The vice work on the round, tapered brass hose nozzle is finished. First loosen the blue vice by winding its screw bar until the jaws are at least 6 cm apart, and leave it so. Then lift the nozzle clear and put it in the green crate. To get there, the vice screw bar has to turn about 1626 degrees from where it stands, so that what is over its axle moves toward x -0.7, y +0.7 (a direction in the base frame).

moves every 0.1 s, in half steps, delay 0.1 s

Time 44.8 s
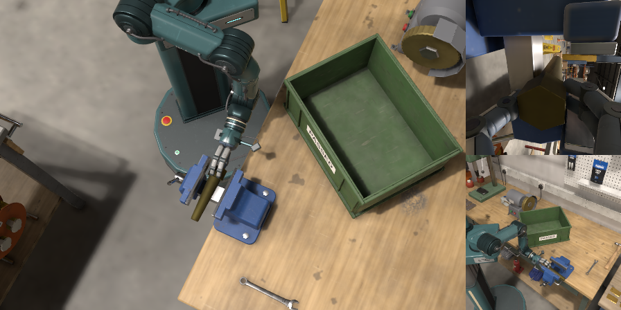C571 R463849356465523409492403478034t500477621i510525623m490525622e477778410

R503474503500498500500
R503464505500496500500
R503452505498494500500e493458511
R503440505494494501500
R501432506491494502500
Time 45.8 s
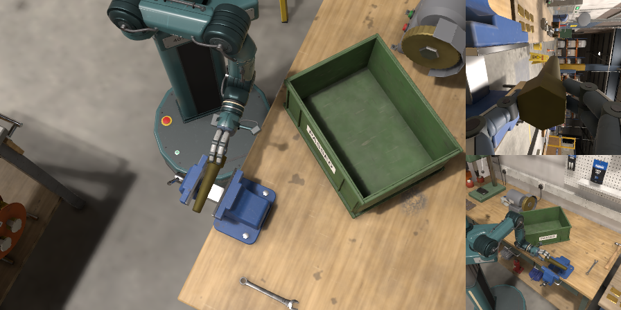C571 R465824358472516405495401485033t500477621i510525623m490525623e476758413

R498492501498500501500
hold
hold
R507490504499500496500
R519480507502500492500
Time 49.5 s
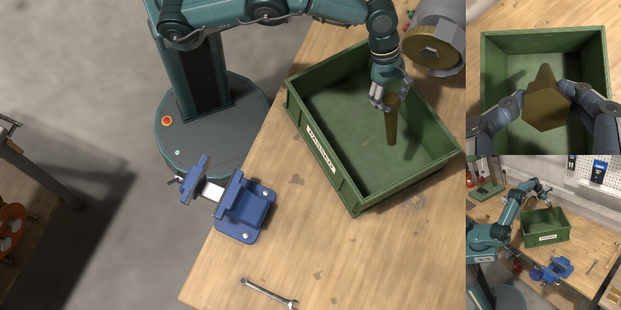C571 R571787379525585453412500453029t500479621i510519622m490525623e499734415

R495496503
hold
R495496503
hold
R498504501
R498520500
R499546498e509530496
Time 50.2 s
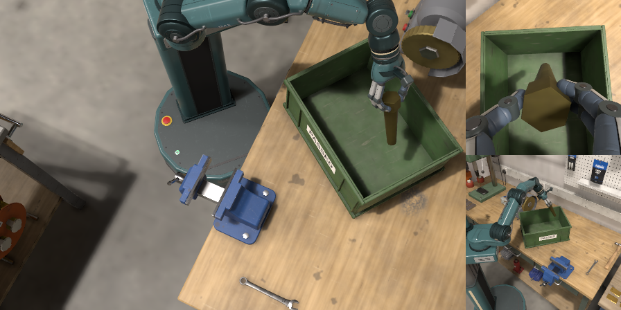C571 R571788379525585453412500453029t500479621i510519622m490525623e500734415

R499574496e512542495
R500590492e518550492
R500596492e518554492
R500596492e518560492
R499594494
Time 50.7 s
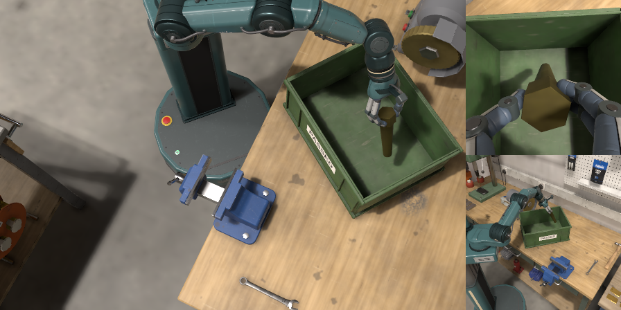C571 R572808377524585453411500453029t500479621i510519622m490525623e503745414

R499582496
R498566500
R495550503
R491536510t500528487i500483494m500470487
R487526521
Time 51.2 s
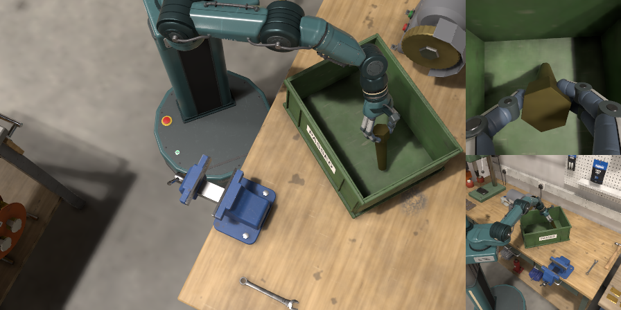C571 R573829375525585453411500454029t500479621i510519622m490525623e506757413

R479522534502500500500
R474526541503500503500
R473532543507500504500
R475538543509500504500t500525489i500486496m500473489e493514513
R475542541509500504500t500523491i500488497m500474490
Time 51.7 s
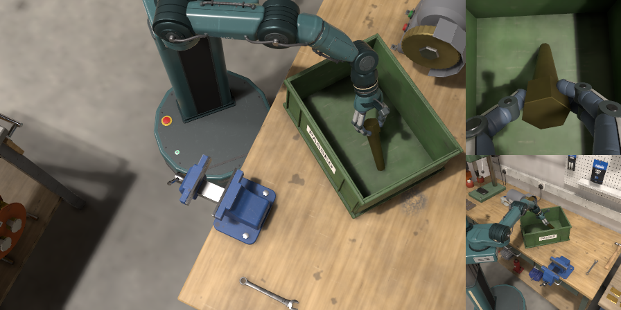C571 R568837384524586455412500453028t500479621i510519621m490525623e504759416

R476546537509500506500t500522492i500489498m500475491
R479548534509500504500t500521493i500490498m500476491
R483550529509500504500t500520493i500492498
R486548523509500504500t500518494i500493499m500478492
R487544518507500504500t500517494i500495500m500480493
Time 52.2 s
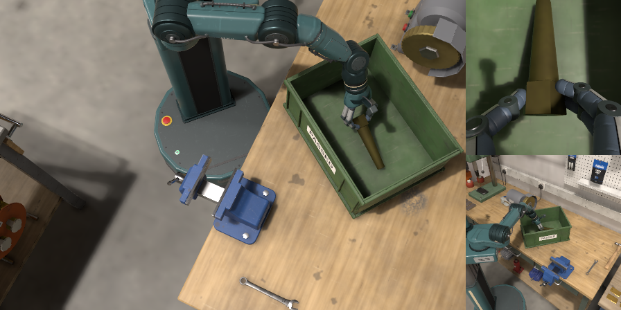C571 R563850394520590462412500453029t500478621i510518621m490525623e504765419

R490538514507500504500t500511496i500492498m500490498
R490536508t500485505i500508502m500514506
R488536505503500505500t500483505m500519509
R500498500500500500500t500482505i500511503m500525512
R502502499500500500500t500491502i500513504m500529513
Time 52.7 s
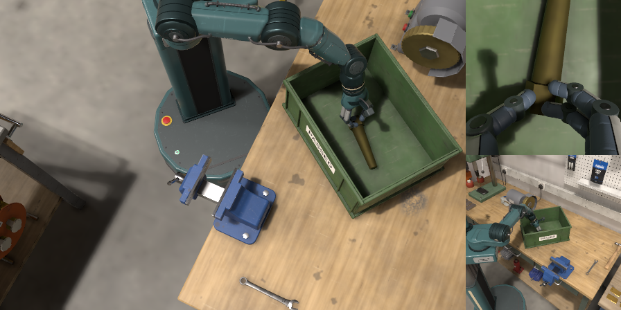C571 R562856397519592466412501453012t500481621i510511620m490504613e507768419

Rt500501500i500507502m500530511
Rt500505499i500502500m500529508
Ri500499500m500530508
R491516494m500531507
Rm500532506
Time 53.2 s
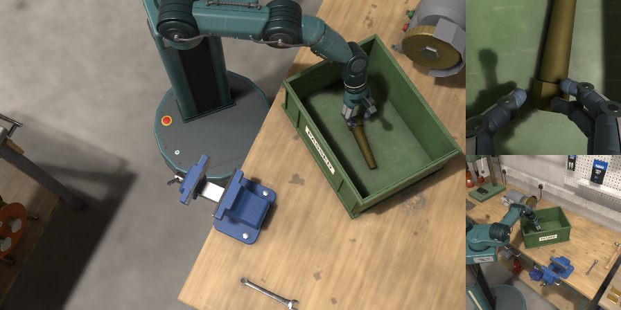C571 R563854397519592466412501453027t500477622i510522623m490514620e507766420

Rm500532505
Rm500532504
Rm500531504
Rm500531504
Rm500530503
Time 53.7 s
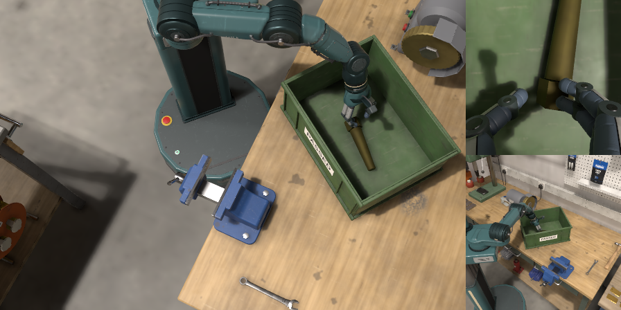C571 R564853397519592466412501453029t500477622i510522623m490519622e507766420

hold
hold
Rm500526503
Rm500524503
Rm500522503
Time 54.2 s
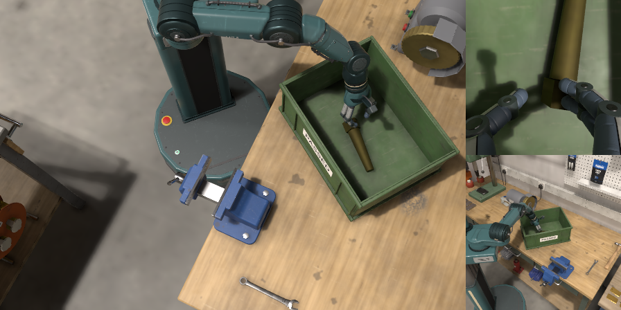C571 R563853397519592466412500453031t500477622i510522623m490525622e507766420

Rm500521503
Rm500519504
Rm500518504
Rm500516504
Rm500514504
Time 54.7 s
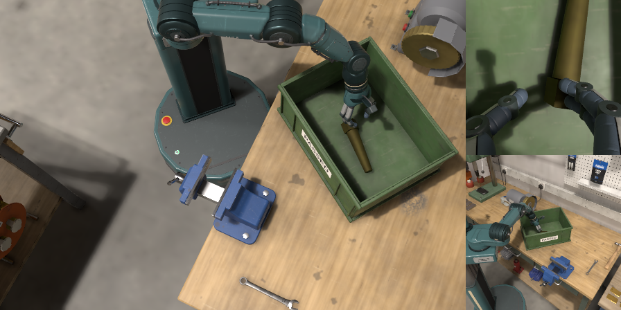C571 R563853397518592466412500453033t500477622i510522623m490528623e507766420

Rm500512503
Rm500510503
Rm500508503
Rm500507503
Rm500505503
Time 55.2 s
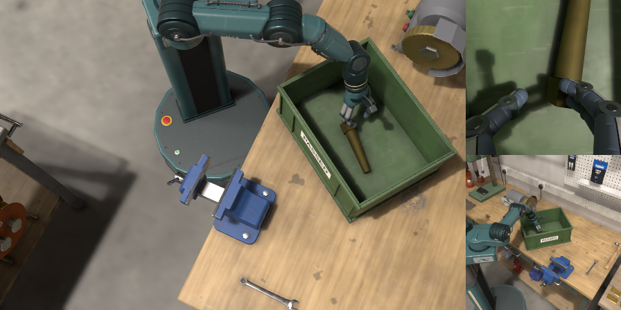C571 R563853397517592465412499453034t500477622i510522623m490529624e508766420

Rm500503503
Rm500502503
Rm500500503
Rm500499503
Rm500498503
Rm500498502
Rm500497502
Rm500497502
Rm500497502
Rm500497502
Rm500497502
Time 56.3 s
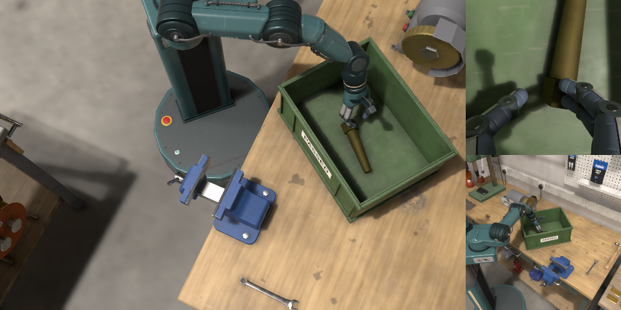C571 R562853397517592465412499453031t500477622i510522623m490524624e507766420

hold
hold
hold
hold
hold
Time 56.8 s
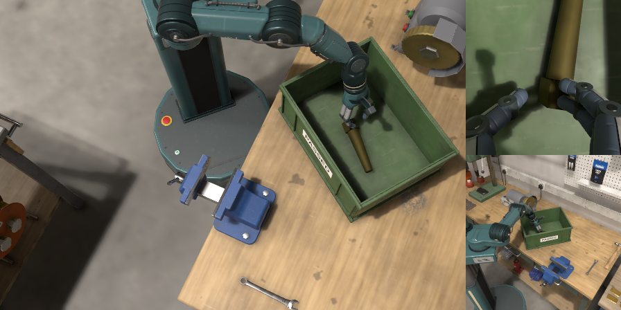C571 R562853397518592466412499453029t500477622i510522623m490520623e507766420

Rm500502503
Rm500503504
Rm500505504
Rm500506504
Rm500508504
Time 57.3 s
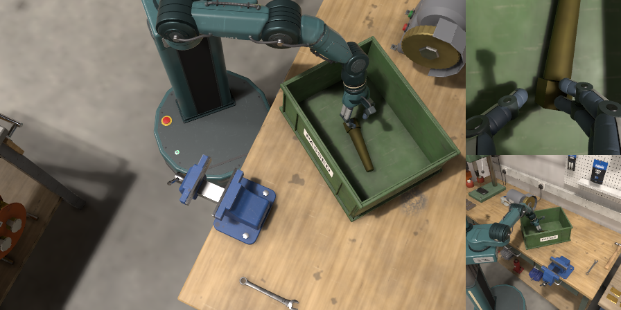C571 R562853397518592466412500453027t500477622i510522623m490517622e507766419

Rm500509504
Rm500510505
R496516499t500499500i500501500m500513505
R496508499m500515505
R496492499t500497500i500503500m500518504
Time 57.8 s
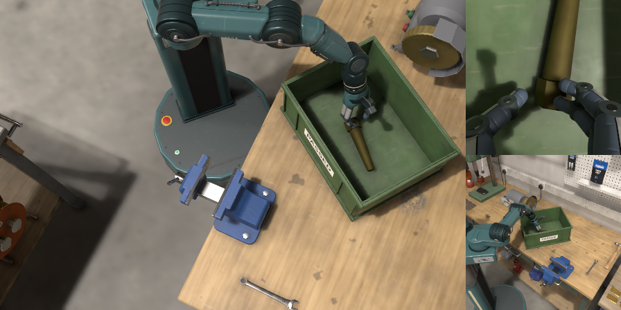C571 R563853397518592466412500453028t500477622i510522623m490517622e507766420

R492468498m500519504
R490436500t500496500i500505500m500519501
R488410507m500502498
R485398511t500495500i500506500m500497497e474434506
R485394513i500504500m500494498
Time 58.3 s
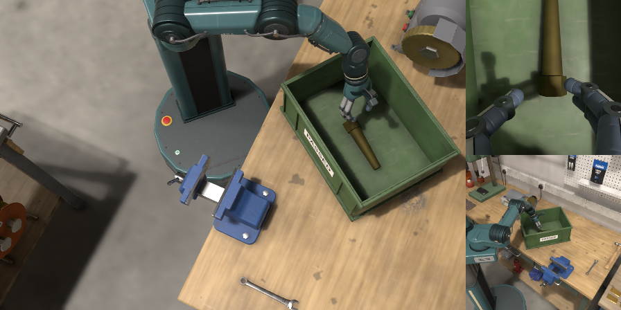C571 R561839398519592466412501453043t500473622i510527623m490534625e503756420

R487396511t500494500i500505500m500500499
R487404511
R489418510t500496500i500504500
R490442506
R493466504
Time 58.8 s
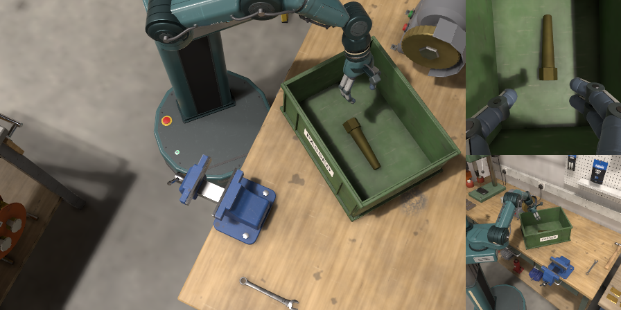C571 R559814400519592466412501453052t500466622i510532623m490533624e496738421

Rm500501500
R498496501
hold
hold
hold
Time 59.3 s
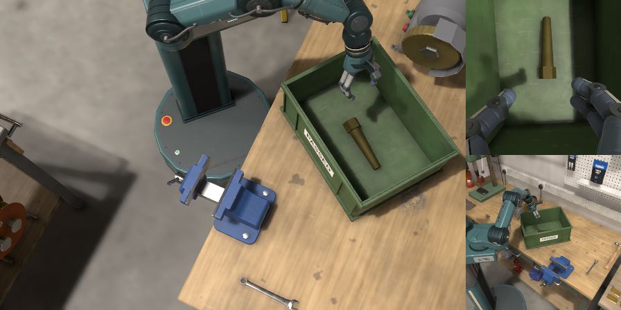C571 R558811400519592466412501453053t500466622i510533623m490533623e494736422

hold
hold
hold
hold
hold
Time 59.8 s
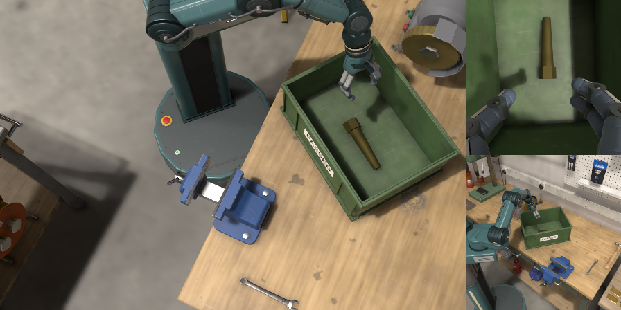C571 R558811400519592466412501453053t500466622i510533623m490533623e494736422

hold
hold
hold
hold
hold
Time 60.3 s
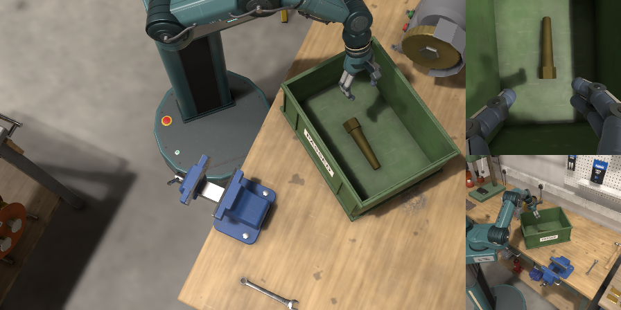C571 R558811400519592466412501453053t500466622i510533623m490533623e494736422

done
